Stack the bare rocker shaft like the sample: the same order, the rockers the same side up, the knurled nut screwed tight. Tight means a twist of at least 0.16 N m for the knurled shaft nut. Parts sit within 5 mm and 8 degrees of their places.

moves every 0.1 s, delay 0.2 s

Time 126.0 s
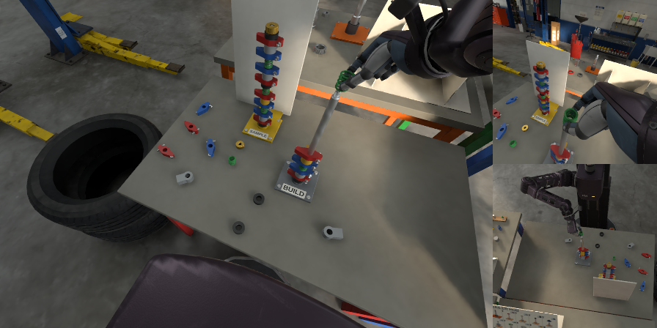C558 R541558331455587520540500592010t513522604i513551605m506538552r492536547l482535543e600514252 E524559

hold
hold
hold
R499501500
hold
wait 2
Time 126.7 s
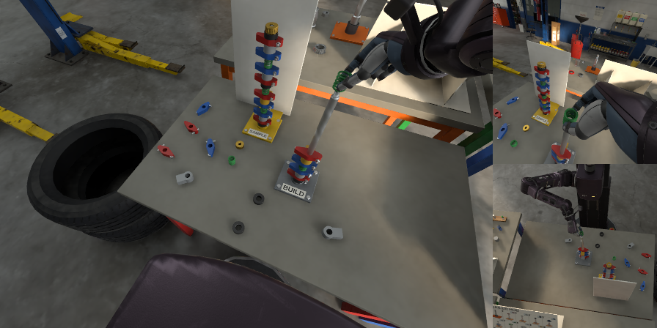C558 R541558331455587520540500592010t513522604i513551605m506538552r492536547l482535543e599514253 E524559

R499502500
R499505501
R499508501
R499509501
R499511500
R499513500
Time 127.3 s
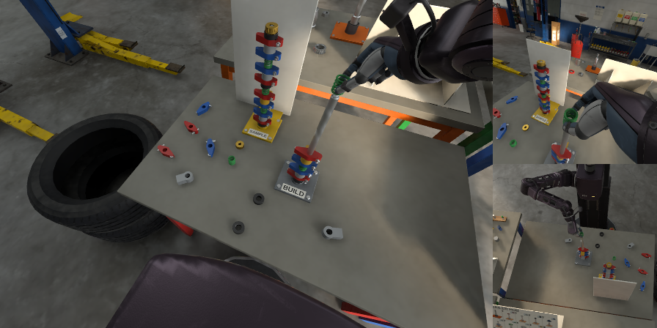C558 R541560331454587520540500592010t513522604i513551605m506538552r492536547l482535543e599515253 E524559

R499520500
R499528500
R498541500e504520511
R499549500
R499554499
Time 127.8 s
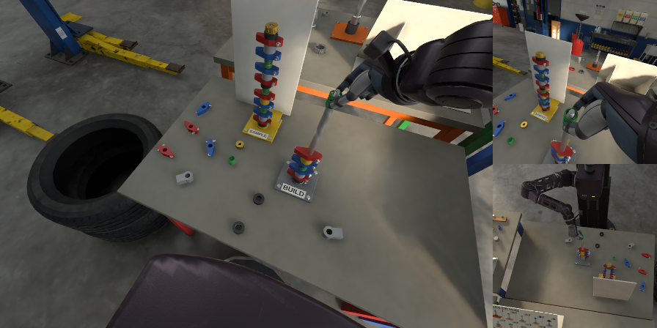C558 R541570332454587520540500592010t513522604i513551605m506538552r492536547l482535543e601519256 E524559

R499554499500501500500
R499555500e504540513
R499553500e502537511
R498545499
R498533499
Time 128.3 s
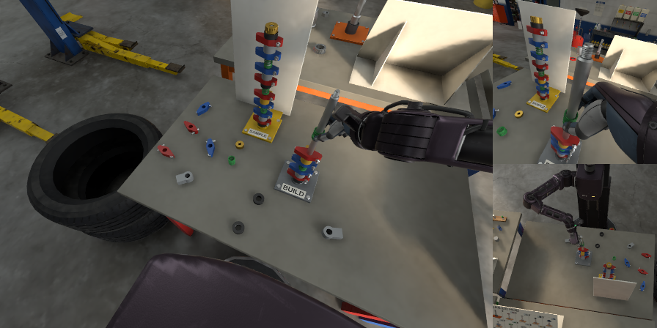C558 R541597332455587520540500591010t513522604i513551605m506538552r492536547l482535543e603536262 E524559

R499519499
R499509500
R499503500
hold
hold
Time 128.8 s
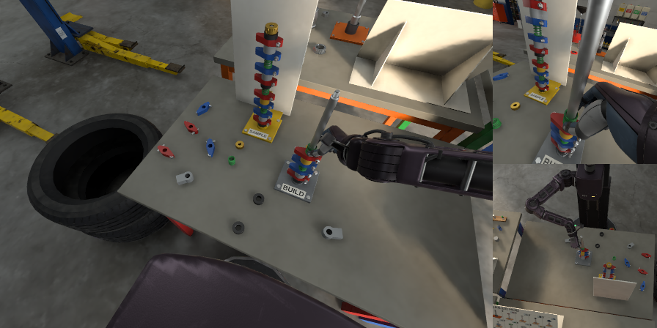C558 R541609332455587520541500591010t513522604i513551606m506538552r492536547l482535543e603547265 E524559

hold
R499499499t501511497i502488496
R499498499t499500500i500499500
R499497500t500498500i500502500
R499495500t500496500i499504500
R501489499t501491499i500512499m500500502r500500501l500500501
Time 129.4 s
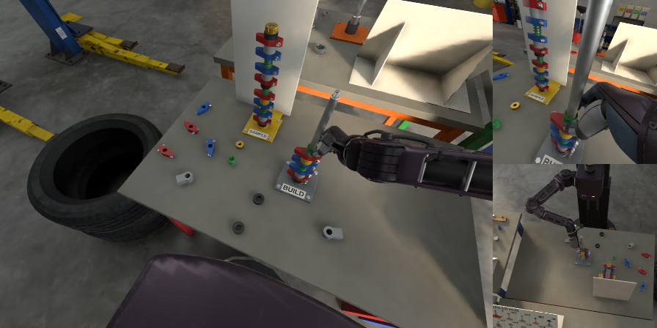C558 R541609331455587520541500591012t512521605i513552606m506538552r492536547l482535543e603547265 E524559

R505483496t501481500i500523499m500497504r500497503l500499504
R513477493t500486500i500518500m500500506r500499505e507479483
R519475490500499500500t500492500m500500505r500499503
R523482485500497500500t500499500i500502500m500500505r500500502l501498503
R522494480500495500500m500500504r500501503l501499503
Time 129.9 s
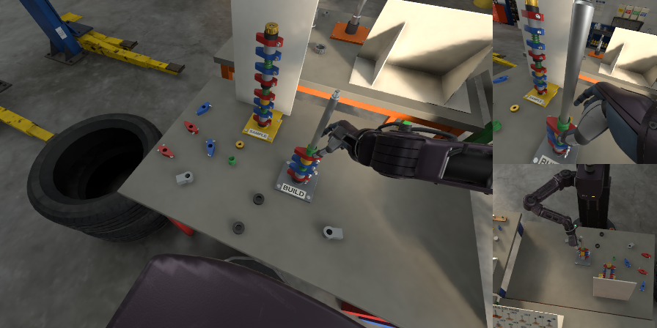C558 R545602330455587521541499591038t513504605i513573605m506537557r492534551l482534546e605542261 E524559

R520510469499492500500
R514520461499489500500r500500503
R501530459500488500500l500500501
R486535463500489500500e506525483
R471537472500491500500
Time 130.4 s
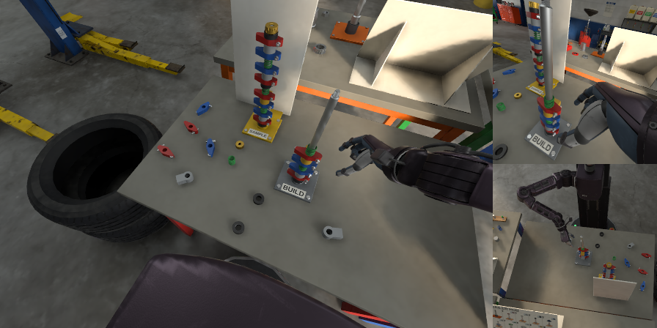C558 R554603316452587515529500596039t513504605i513574605m506537562r492534555l482533549e611541244 E524559

R460535480499493500500
R453532487499494500500
R450529489500495500500
R449527490500496500500e481539537
R449525489500497500500e476539537
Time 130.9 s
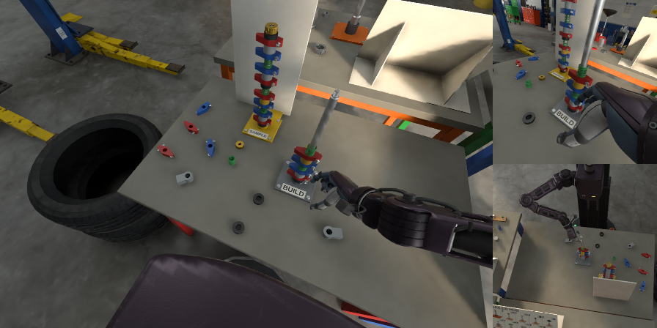C558 R538620305451587507516500599039t513504605i513574605m506537562r492534555l482533550e611556246 E524559

R448523487500497500500e472540535
R448522485e468544530
R450523481500498500500e465544525
R454524479500498500500e464544517
R466525483500497500500e473534508
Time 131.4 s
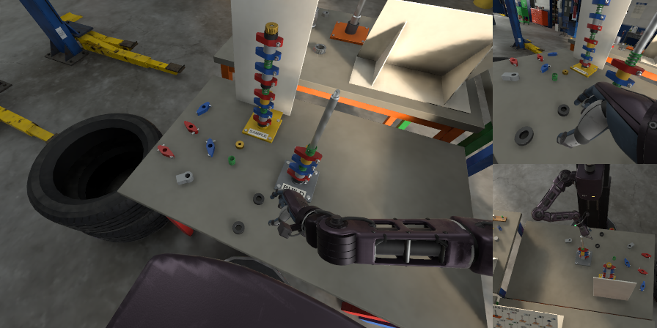C558 R513632298450587505511500599039t513504605i513574605m506537562r492534555l482533550e599576263 E524559

R479524489500497500500e483524501
R491516495
hold
hold
hold
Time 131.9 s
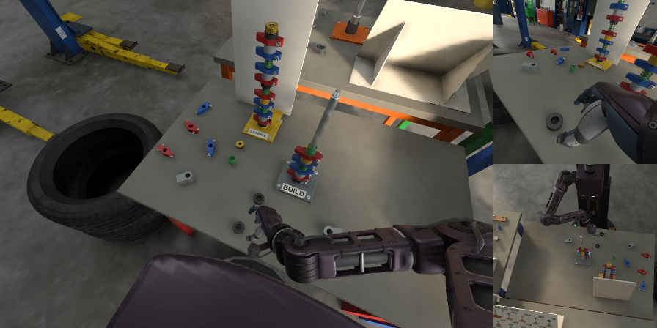C558 R501642292450587503507500600039t513504605i513574605m506537562r492534555l482533550e588591267 E524559

hold
hold
R500500500
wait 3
R490506501t500504500i500495500
R482513502
R478520503t500504500
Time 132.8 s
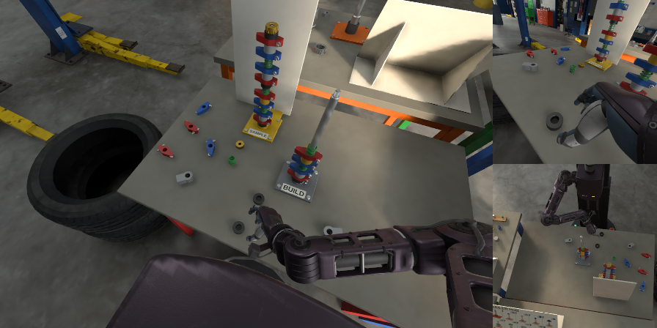C558 R501642292450587503507500600039t513504605i513574605m506537562r492534555l482533550e588591267 E524559

R483521502t500504500i500495500e483514503
R490518501
R496513500t500504500
Rt500502500i500498500
Rt500508499i501491499m500500499r500500499l500500499
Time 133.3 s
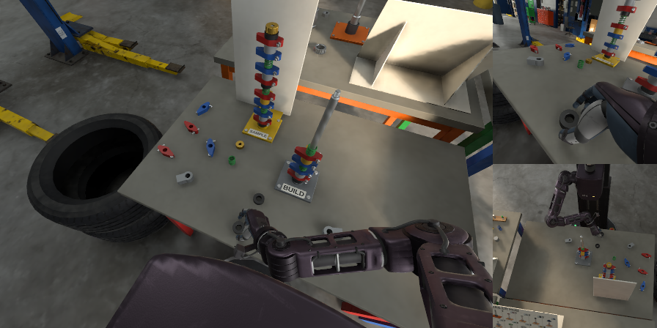C558 R494651293450587503507500600029t513510605i513566605m506537562r492534555l482533550e580597268 E524559

Rt500503500i500496500m499500500r499500500l500501500
R499501500t500509499i501492499m500500499r500500499l500501499
Rt499498500i499505500m500500501r500500501l500500501
Rt499504500i499496500
Ri500496500
Rt500512498i501488498m500500498r500500498l500500498
Rt501519495i502481494m500500497l501500498
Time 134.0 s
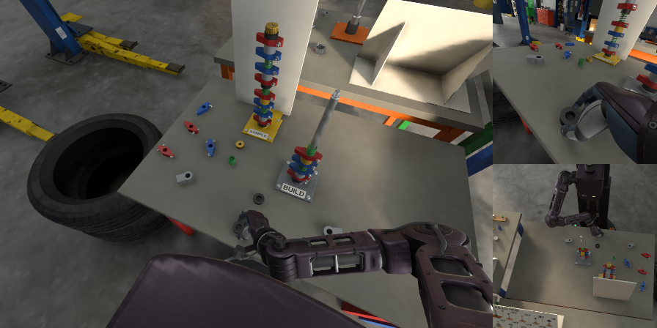C558 R494652293450587503507500600020t513516604i513561605m505537562r492534555l482533550e580598268 E524559

R500499500t501520495i502481494
R500496500t501521494i503480494m500500497r500500498l501501498
R499489500t501518495i503483495r500500498
R499482500t501512498i502490498m500500497r500500498l500500498
R500475501t501509498i501491498r500500498l500500498e503488509
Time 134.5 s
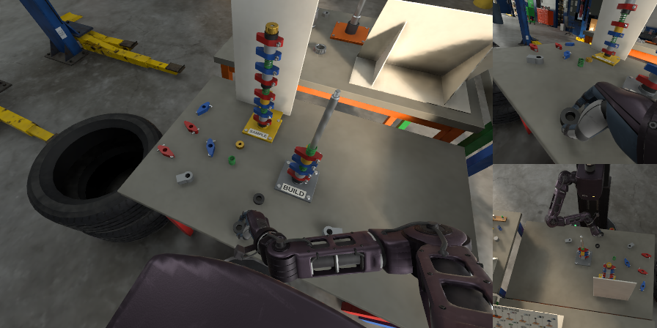C558 R494651293450587503507500600017t513518604i512558605m506537559r492534553l483533548e580598268 E524559

R501471504501501500500t501510498i501490498m500500497r500500498e503485511
R503464510t501513498i501488497r500500498l500500498e505479514
R508457519500501500500t502515497i502485496m500500498r500500498e510469516
R513452527t502517496i503483495m500501498r500501498l500501498e514459517
R516451531t502519495i503481494e517453514
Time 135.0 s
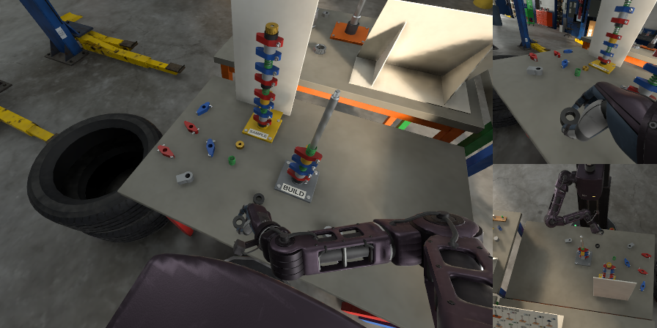C558 R495639294450587505508499600017t512518604i512559605m506537555r492534550l482533545e582592272 E524559

R516451531t502521494i503480493e517450511
R517450530r499501499l500501499e516449506
R517449527500501500500e514447503
R516447523500502500500
R515445519500503500500
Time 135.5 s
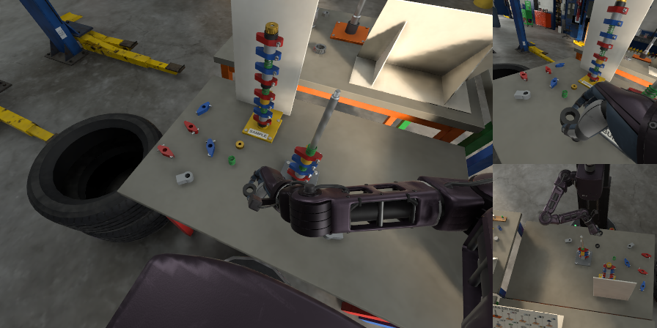C558 R502615308450587504509500600017t513519604i513558605m506538553r492535548l482535543e590570278 E524559

R515444516500504500500
R516443513500505500500e508452489
R516443511500505500500e509452485
R517442510500506500500
R519444509500507499500
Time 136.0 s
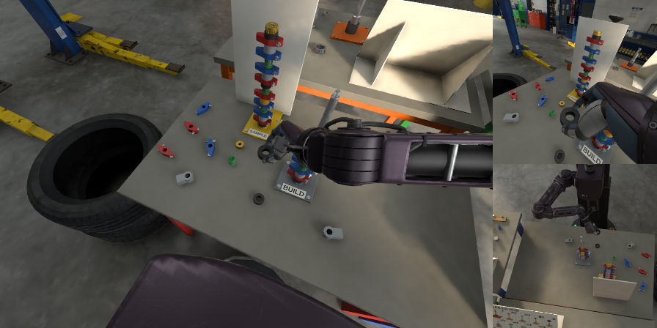C558 R511589318450587507514500599017t513519604i513558605m506538553r491535547l482535543e595546275 E524559

R524447510500508499500
R530451512500508500500
R538463516500509500500
R545477519500510500500e514495475
R544493519500510500500e512502480
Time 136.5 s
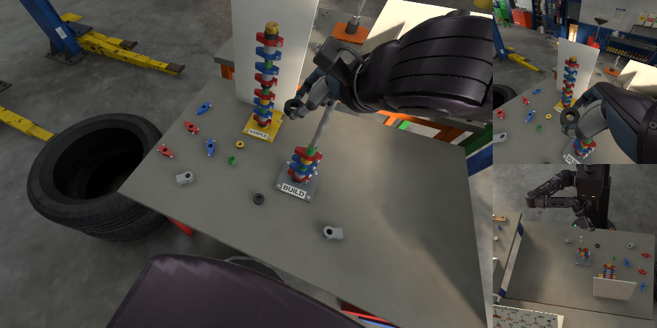C558 R522562323452587513526500597017t513519604i513558605m506538553r491535547l482535543e599528266 E524559

R534506515500509500500
R520510510501506499500
hold
hold
R498500499
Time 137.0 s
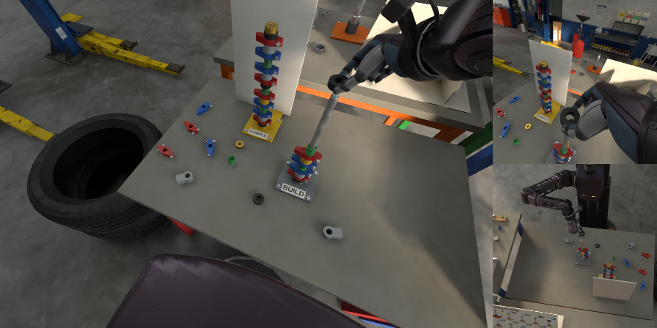C558 R540559331454587520539500592017t513519604i513558605m506538553r491535547l482535543e604529258 E524559

hold
hold
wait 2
R498499499
hold
hold
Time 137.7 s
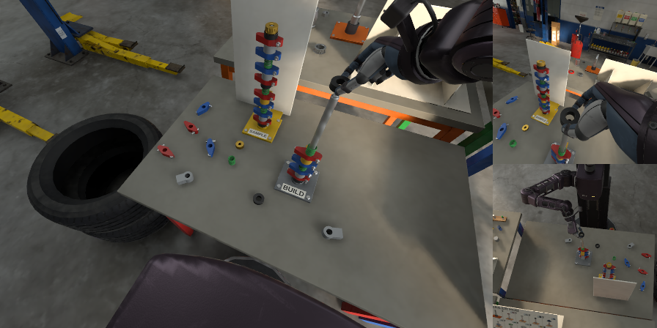C558 R541560331454587520540499592017t513519604i513558605m506538553r491535547l482535543e604530258 E524559

hold
R498502500
R498506501
R499509501
R499510500t503521494r500501499
R499511499
R499513499
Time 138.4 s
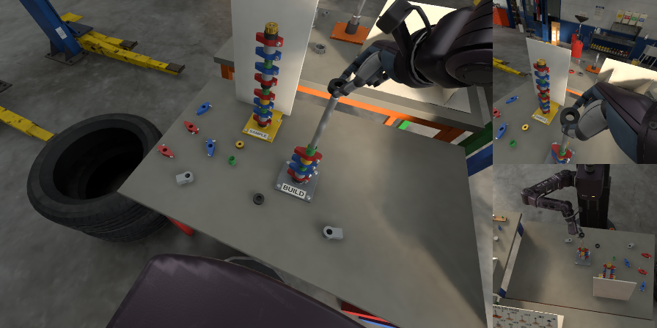C558 R541561331454587520540499592017t513519604i513558605m506538553r491535547l482535543e604531258 E524559

R499518499
R498525500
R498534500
R498541500e502521503
R498545500
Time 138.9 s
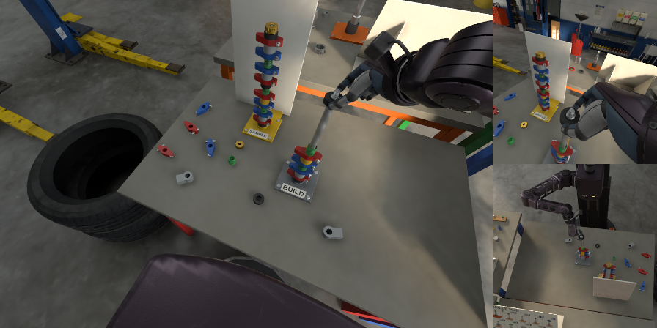C558 R541569331455587520540499592017t514519604i513558605m506538553r491536547l482535542e605535259 E524559

R498546500
R498546500
R498545500
R498537500e498524502
R498528500e499515501
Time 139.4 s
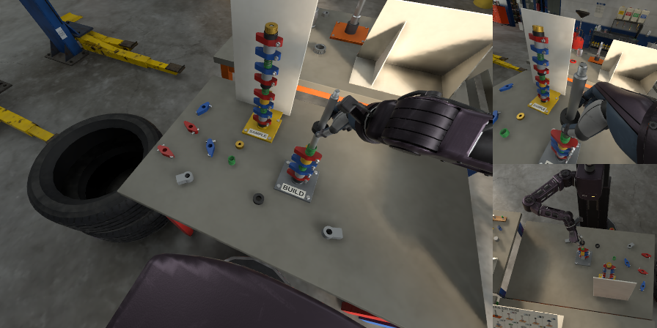C558 R541591331454587520540499592017t513519604i513558605m506538553r491536547l482535542e606548260 E524559

R498517500
R498509500
R498503500
hold
hold
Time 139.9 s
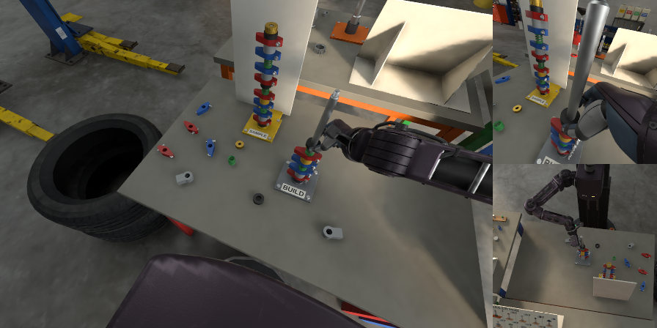C558 R541603331454587520540499592017t513519604i513558605m506538553r491536547l482535542e605556261 E524559

hold
Rt501511498i501490498
R498498500t500499500i500499500
R498497500t500498500i500502500
R499495500t500496500i500504500
R501489499t500490500i500510500m500499502r500500501l500500501
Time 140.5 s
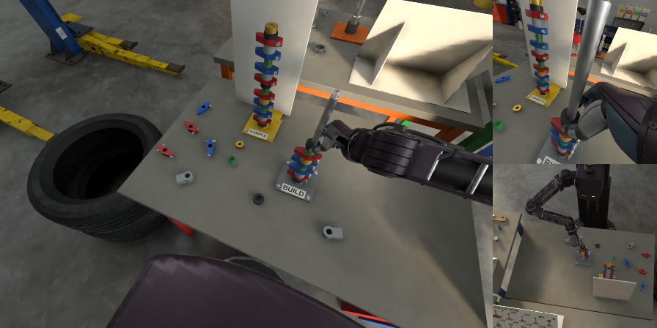C558 R541604331454587520540499592019t513517605i512559605m506538553r491536547l482535542e605556261 E524559

R506482497t500489500i500513500m500499505r500498505l500498504
R513476493t500492500i500509500r500499504l500499503
R520474490m500500505r500498504l501498505
R522480486500497500500m500500505r500499504
R519490481499493500500r500499504l500499503
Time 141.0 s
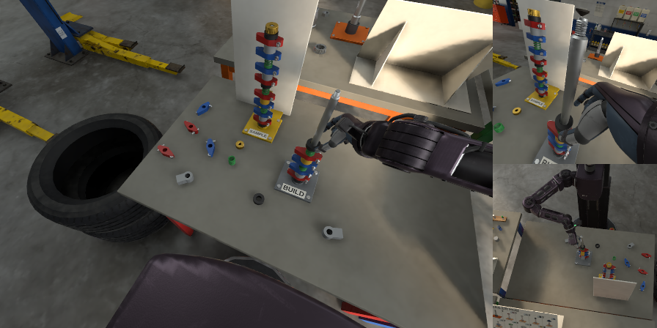C558 R544596330455587521540499592036t513507605i512572605m506537557r492535551l482534546e607552258 E524559

R514502470499488500500r500500503
R508511460500485500500l500500501
R496521457500483500500e509507463
R484527462500482500500l501500501e504507478
R474533470499482500500e502512493
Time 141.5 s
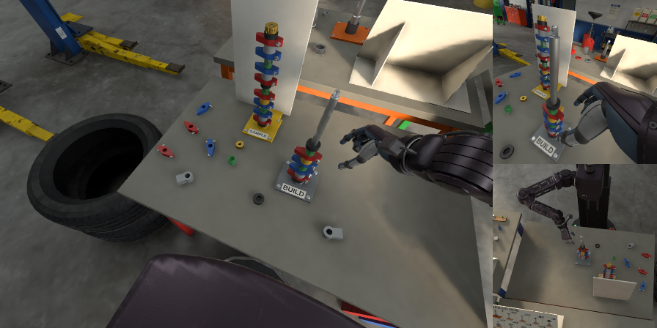C558 R552595316452587513525499597036t513506605i512572605m506537562r492534555l482533549e613549240 E524559

R472535476499482500500
R477527484499485500500
R486516491500489500500
R493507497500494500500
R497502499
